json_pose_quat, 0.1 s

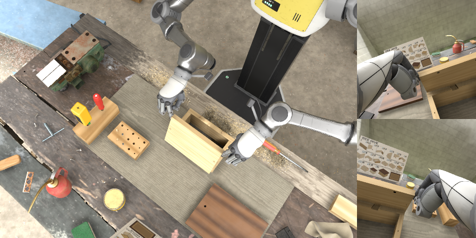R 633 -106 1012, 35 24 -91, 93 -18 31, 0, tips 23 48 87, 18 53 135, 7 47 80, -11 43 72. L 636 130 1011, 34 -31 -89, -94 -9 -33, 0, tips 22 -48 87, 19 -51 134, 6 -47 81, -11 -43 72. Base. Camera 999 182 2055, -33 -23 -92, -61 79 2
{"right": {"position": [0.633, -0.106, 1.012], "rotation": [0.026, 0.738, 0.639, 0.215], "gripper": 0.000, "thumb": [0.023, 0.048, 0.087], "index": [0.018, 0.053, 0.135], "middle": [0.007, 0.047, 0.080], "ring": [-0.011, 0.043, 0.072]}, "left": {"position": [0.636, 0.130, 1.011], "rotation": [0.008, -0.699, 0.675, -0.236], "gripper": 0.000, "thumb": [0.022, -0.048, 0.087], "index": [0.019, -0.051, 0.134], "middle": [0.006, -0.047, 0.081], "ring": [-0.011, -0.043, 0.072]}, "base": [0.000, 0.000, 0.000]}

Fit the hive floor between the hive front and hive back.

{"right": {"position": [0.604, -0.096, 1.004], "rotation": [0.018, 0.735, 0.643, 0.216], "thumb": [0.022, 0.048, 0.087], "index": [0.020, 0.041, 0.130]}, "left": {"position": [0.607, 0.121, 1.006], "rotation": [0.000, -0.694, 0.679, -0.239], "thumb": [0.023, -0.048, 0.087], "index": [0.020, -0.044, 0.132], "middle": [0.006, -0.047, 0.080]}}
